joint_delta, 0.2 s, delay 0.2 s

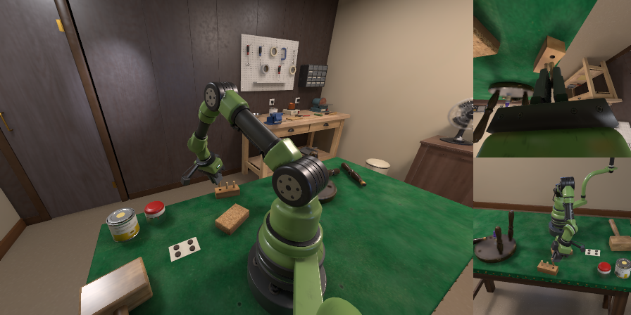R joints 30 54 92 153 -45 -57, 280 -241 90, -17 -36 -92, 94 -33 -5, 8. Camera 28 292 441, 28 -87 -41, -95 -30 0

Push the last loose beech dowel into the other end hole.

R513507499505525525492
